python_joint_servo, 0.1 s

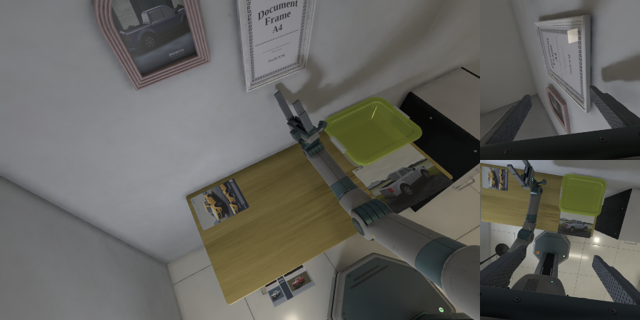R joints 159 15 -116 77 -26 104 -125, 438 -67 1611, 0 0 -100, 0 -100 0, 128. L joints 33 -10 2 52 10 75 -100, 757 211 1192, 38 29 88, 92 0 -39, 112. Torso joints 855. Camera 236 566 1787, 53 -15 -83, -43 -89 -11
right.servo_j([2.774, 0.254, -2.030, 1.348, -0.457, 1.820, -2.186])
right.gripper.move(0.128)
left.servo_j([0.567, -0.169, 0.029, 0.906, 0.179, 1.302, -1.740])
left.gripper.move(0.112)
torso.move(0.855)

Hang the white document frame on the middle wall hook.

right.servo_j([2.774, 0.254, -2.030, 1.349, -0.457, 1.819, -2.185])
left.servo_j([0.384, -0.174, -0.002, 1.156, 0.180, 1.230, -1.756])
